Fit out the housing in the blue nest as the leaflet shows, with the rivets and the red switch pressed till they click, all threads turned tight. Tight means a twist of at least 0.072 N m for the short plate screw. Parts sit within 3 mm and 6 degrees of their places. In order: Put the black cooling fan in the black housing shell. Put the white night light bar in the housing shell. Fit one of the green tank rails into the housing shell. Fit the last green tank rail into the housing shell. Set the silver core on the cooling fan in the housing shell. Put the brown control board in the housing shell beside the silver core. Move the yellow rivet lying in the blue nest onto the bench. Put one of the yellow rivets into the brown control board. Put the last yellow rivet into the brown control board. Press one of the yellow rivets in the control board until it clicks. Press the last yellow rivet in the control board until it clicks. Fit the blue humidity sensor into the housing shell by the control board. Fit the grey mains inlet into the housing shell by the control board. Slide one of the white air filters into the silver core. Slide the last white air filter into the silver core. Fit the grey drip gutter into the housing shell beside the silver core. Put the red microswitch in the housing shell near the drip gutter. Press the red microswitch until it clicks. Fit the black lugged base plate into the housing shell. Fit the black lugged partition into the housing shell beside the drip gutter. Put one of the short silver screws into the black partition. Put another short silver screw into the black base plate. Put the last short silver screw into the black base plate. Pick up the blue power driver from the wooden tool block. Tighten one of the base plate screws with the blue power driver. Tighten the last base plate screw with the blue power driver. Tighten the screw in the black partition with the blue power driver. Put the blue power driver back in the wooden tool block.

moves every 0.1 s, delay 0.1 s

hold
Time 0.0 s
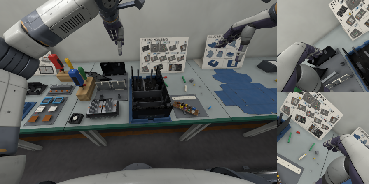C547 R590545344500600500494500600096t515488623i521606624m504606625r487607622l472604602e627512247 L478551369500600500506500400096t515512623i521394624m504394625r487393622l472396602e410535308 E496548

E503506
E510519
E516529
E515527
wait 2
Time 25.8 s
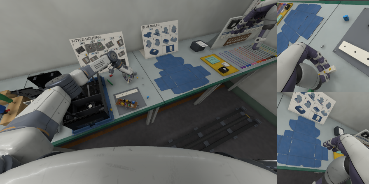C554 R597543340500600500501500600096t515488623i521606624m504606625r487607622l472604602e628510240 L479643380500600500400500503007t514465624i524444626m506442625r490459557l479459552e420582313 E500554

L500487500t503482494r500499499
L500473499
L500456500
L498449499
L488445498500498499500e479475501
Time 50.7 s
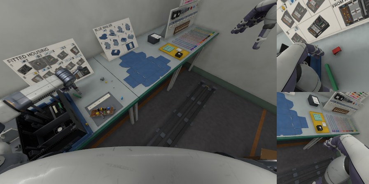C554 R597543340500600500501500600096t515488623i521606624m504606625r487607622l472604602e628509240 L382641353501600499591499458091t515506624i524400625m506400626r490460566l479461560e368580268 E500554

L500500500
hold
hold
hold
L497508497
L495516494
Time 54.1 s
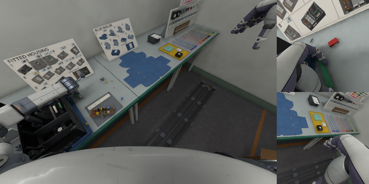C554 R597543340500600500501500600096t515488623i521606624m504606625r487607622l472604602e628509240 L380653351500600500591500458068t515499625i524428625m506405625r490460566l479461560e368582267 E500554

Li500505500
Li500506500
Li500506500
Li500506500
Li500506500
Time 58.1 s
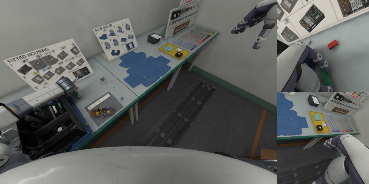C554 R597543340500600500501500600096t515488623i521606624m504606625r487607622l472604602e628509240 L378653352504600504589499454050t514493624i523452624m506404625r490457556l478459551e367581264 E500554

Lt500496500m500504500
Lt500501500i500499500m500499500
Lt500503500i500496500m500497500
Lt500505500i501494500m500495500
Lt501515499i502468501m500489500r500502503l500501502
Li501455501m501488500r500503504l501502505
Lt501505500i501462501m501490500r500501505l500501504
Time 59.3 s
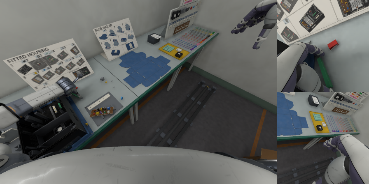C554 R597543340500600500501500600096t515488623i521606624m504606625r487607622l472604602e628509240 L378653351504600504589499454095t515505625i524402626m507389625r490459562l478460557e367581264 E500554

L499482501500500499500m500504500r500500502
L500477500r500500502l501500502
L500477500r500500502
L500481500m500502500l501501502
L500488500m500505500
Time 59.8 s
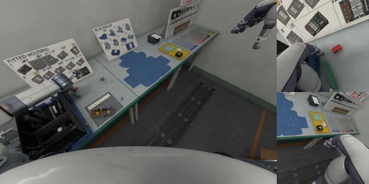C554 R597543340500600500501500600096t515488623i521606624m504606625r487607622l472604602e628509240 L378645351504600504589498454093t515505625i524402626m507393625r490460565l479460559e365577263 E500554

Lm500507500
Lm500506500
hold
Ll500500499
L500494500t500488500i500510500m500511500
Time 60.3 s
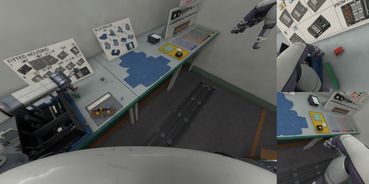C554 R597543340500600500501500600096t515488623i521606624m504606625r487607622l472604602e628509240 L378642351504600504589498454089t515505624i524402626m506401625r490460566l479461561e365576263 E500554

L500482500m500512500
L499471500500503500500t500490500i500509500m500512500
L499465500498508500500t500490500i500509500m500512500
L499469501497513500500t500489500i500510500m500512500
L499480502497517499500t500490500i500510500m500512500
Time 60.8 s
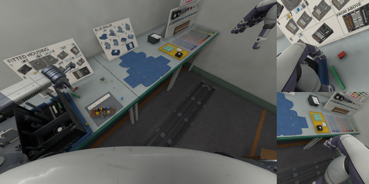C554 R597543340500600500501500600096t515488623i521606624m504606625r487607622l472604602e628509240 L378632351504600503586498450061t515492625i524414626m506416626r490460566l479461560e363573262 E500554

L498492501497519499500t500491500i500511500m500512500
L498498501496520500500t500491500i500513500m500512500
L498499501496520500500t500490500i500507500m500506500
L498500502497520500500t500496499i500507499m500504499
L498500501497519500500t500495500m500502500
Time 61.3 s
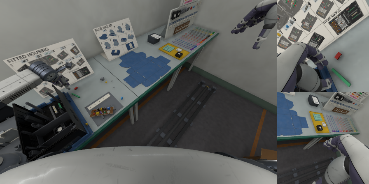C554 R597543340500600500501500600096t515488623i521606624m504606625r487607622l472604602e628509240 L377627352504600494564493423026t515475625i524432626m506434626r490460566l479461560e361568258 E500554

L498500501497519500500t500497499i500504499m500503499
L498500501497520500500t501488497i499506499m500506498r500500498l500499498
L498500501497520500500t500496499i500502500m500502499r500500499l500500499
L499500501497520500500t501490498i499504499m500504499r500500498l500500498
L499499502497519501500t499504502i500497501m500496502r500500501l500500501
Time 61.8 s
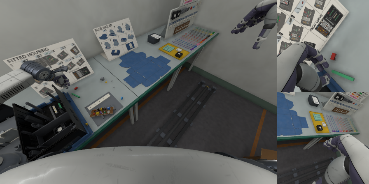C554 R597543340500600500501500600096t515488623i521606624m504606625r487607622l472604602e628509240 L377627352501599487534488407012t516466623i523439625m506440624r490460565l479461559e361566256 E500554

L499500501497519502500
L499500501497520502500i501497501m500496501
L499500501497520501500
L499500501497520501500t500501500e501499505
L499500501497519502500
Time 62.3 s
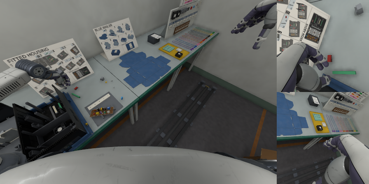C554 R597543340500600500501500600096t515488623i521606624m504606625r487607622l472604602e628509240 L376627353494598483502483401018t515470625i524436626m506436625r490460566l479461560e361566257 E500554

L499501501497519503500
L499503500497520502500
L499506500497520502500
L499515500498518502500
L500528500498514502500
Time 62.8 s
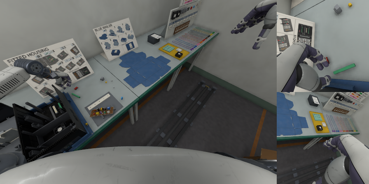C554 R597543340500600500501500600096t515488623i521606624m504606625r487607622l472604602e628509240 L375628353484597482470478407019t515470624i524436626m506436625r490460566l479461560e361567259 E500554

L500535500498509501500
L500532500499504500500
L499522500
L500511500
hold
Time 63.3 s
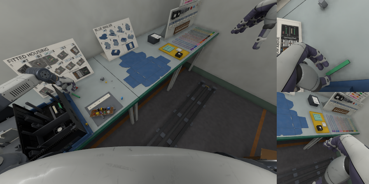C554 R597543340500600500501500600096t515488623i521606624m504606625r487607622l472604602e628509240 L375642353481596482460476412019t515470624i524436626m506436625r490460566l479461560e363572262 E500554

hold
hold
L500508500
L499516500501501501500
L500520499
L500517500
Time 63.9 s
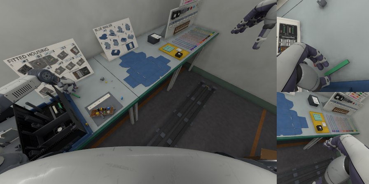C554 R597543340500600500501500600096t515488623i521606624m504606625r487607622l472604602e628509240 L374645353480596483460476412019t515470624i524436626m506436625r490460566l479461560e364573262 E500554

L500515500
L500512500e501500503
L503508501501502499500e501500502
L504502503503505498500
L506501504504507498500
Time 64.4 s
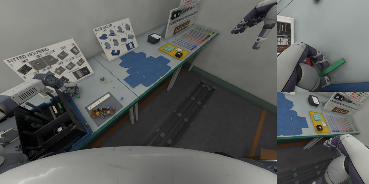C554 R597543340500600500501500600096t515488623i521606624m504606625r487607622l472604602e628509240 L375652353480596483459476412019t515470624i524436626m506436625r490460566l479461560e365575263 E500554

L506500504504507498500
L506501504504507498500
L506501504504507498500
L506501504504508497500
L506500504504508497500
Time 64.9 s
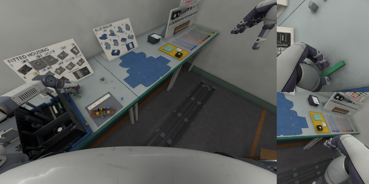C554 R597543340500600500501500600096t515488623i521606624m504606625r487607622l472604602e628510240 L378653355482598492448484416018t515470624i524437625m506436625r490460566l479461560e365576263 E500554

L506500505504507497500i500499500
L506501505503507497500
L506501504503507497500
L505500504504507497500
L505500504504507497500
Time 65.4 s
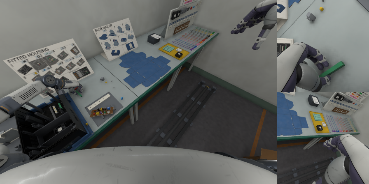C554 R597543340500600500501500600096t515488623i521606624m504606625r487607622l472604602e628510240 L381653358487599500437492423019t515470624i524436625m506436625r490460566l479461560e366578263 E500554

L505501504503507498500
L504501503
L502500501501502499500
hold
hold
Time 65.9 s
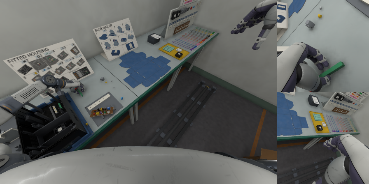C554 R597543340500600500501500600096t515488623i521606624m504606625r487607622l472604602e628510240 L383653360490599506430497429019t515470624i524436625m506436625r490460566l479461560e367580264 E500554

L499500500
Lt500495500i500505500m500505500
hold
Lt500495500i500505500m500505500
Lt500495500i500505500m500505500
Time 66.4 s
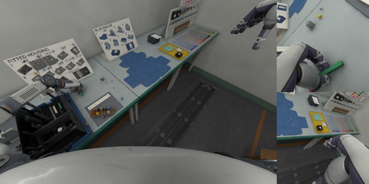C554 R597543340500600500501500600096t515488623i521606624m504606625r487607622l472604602e628510240 L383653359491599506430498429010t515466625i524440625m506440625r490460566l479461560e367580264 E500554

Lt500495500i500505500m500505500
Lt500499500i500502500m500501500
Lt501492497i499503498m499503498r500500499l500500499
Lt502485494i498505497m499506496r500500497l501500497
Lt502481493i498508497m499508496
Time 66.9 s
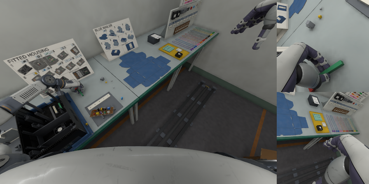C554 R597543340500600500501500600096t515488623i521606624m504606625r487607622l472604602e628510240 L383653359491599506430498429006t515464625i524443625m506443626r490460565l478461559e367580264 E500554

Lt502483494r500500497l501499497
L500498500r500500497l501500498
L500494500l500500498
L500488500t501484494r500500497l500500498
L500482500
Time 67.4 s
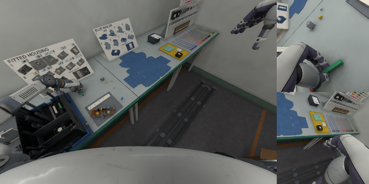C554 R597543340500600500501500600096t515488623i521606624m504606625r487607622l472604602e628510240 L383652359491599506430498429005t515463624i524443626m506443625r490460561l479460555e366580264 E500554

L501478500r500499497l500499498
L501477500
L500481500
L499490500499500500500r499499498l500499498
L500498500
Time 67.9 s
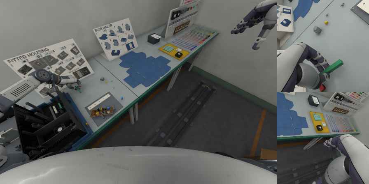C554 R597543340500600500501500600096t515488623i521606624m504606625r487607622l472604602e628510240 L383642359491599506430498429005t515463624i524443626m506443625r490459557l479459552e364576262 E500554

hold
Lr500498499
L500498500
L500487500
L500474500
L500458500
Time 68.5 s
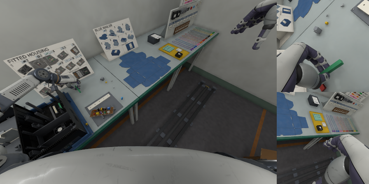C554 R597543340500600500501500600096t515488623i521606624m504606625r487607622l472604602e628510240 L383640359491599505430497429005t515463624i524443626m506443625r490457555l478458551e364575262 E500554

L499449498
L493445491499500501500
L485450482498500501500
L475465470497501502500
L468480461496501502500
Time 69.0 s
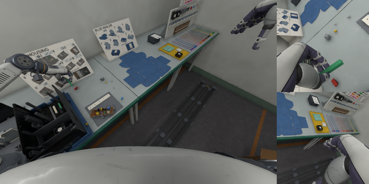C554 R597543340500600500501500600096t515488623i521606624m504606625r487607622l472604602e628510240 L380617356489599505430496429005t515463624i524443626m506443625r490457555l478458551e361566258 E500554

L464493456495501503500
L463498455494501503500
L463501454494501503500
L463501454495501503500
L463501455495501503500e500476472
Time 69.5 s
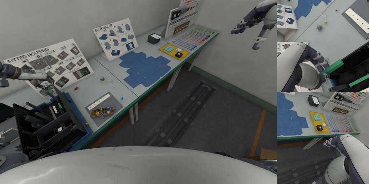C554 R597543340500600500501500600096t515488623i521606624m504606625r487607622l472604602e628510240 L363612335485599497429487431005t515463624i524443626m506443625r490457555l478458551e357552241 E500554

L464504456495501503500t501484494i498509496e502480476
L466516459495501502500
L472530465495501502500
L481545477497501502500
L490554489
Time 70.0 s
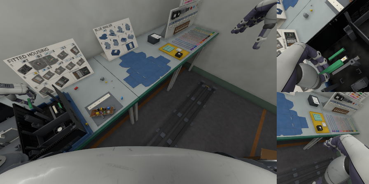C554 R597543340500600500501500600096t515488623i521606624m504606625r487607622l472604602e628509240 L346617314480597490429478433005t514463624i523443625m506443625r490457555l478458551e358542231 E500554

L497557497
L499554499
L500544500
L501531500
L500516500
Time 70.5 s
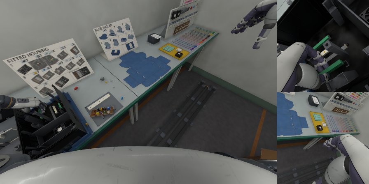C554 R597543340500600500501500600096t515488623i521606624m504606625r487607622l472604602e628509240 L343643310479597489428477434005t514463624i523443625m506443625r490457555l478458551e357549237 E500554

hold
hold
hold
hold
L500500500501500501500
L500501500502499502500
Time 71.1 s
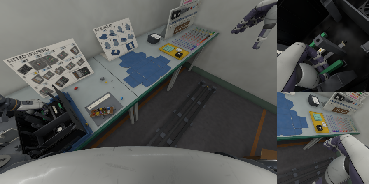C554 R597543340500600500501500600096t515488623i521606624m504606625r487607622l472604602e628509240 L343647310479597489429477434005t514463624i523443625m506443625r490457555l478458551e357551238 E500554

L500503500
L500504500
L500504500
L500503500
L500502499
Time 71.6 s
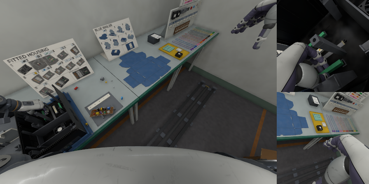C554 R597543340500600500501500600096t515488623i521606624m504606625r487607622l472604602e628509240 L343649310477597490430477433005t514463624i523443625m506443625r490457555l478458551e357551238 E500554

L501501500
Lt500485494m500508496
L501501502
hold
L499501501
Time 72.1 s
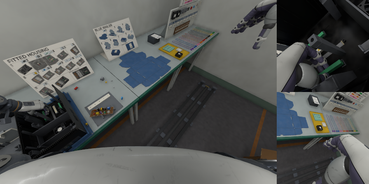C554 R597543340500600500501500600096t515488623i521606624m504606625r487607622l472604602e628509240 L343649311477597490430477433005t514463624i523443625m506443625r490457555l478458551e357551238 E500554

hold
L499501499
hold
hold
L500502500
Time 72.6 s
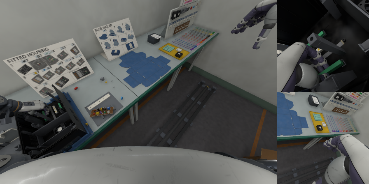C554 R597543340500600500501500600096t515488623i521606624m504606625r487607622l472604602e628509240 L343650311477597490430477433005t514463624i523444625m506443625r490457555l478458551e357552238 E500554

hold
hold
hold
Lt501488496i499506498m500505498
Lt500496499i500502499m500502499
Lt500501500i500499500m500499500
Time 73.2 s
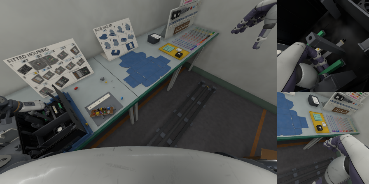C554 R597543340500600500501500600096t515488623i521606624m504606625r487607622l472604602e628509240 L343650310477597490430477433005t514463624i523444625m506443625r490457555l478458551e357552238 E500554

Lt500503500i500497500m500497500
Lm500497500
hold
L500499500t500501500i500498500
L500493500
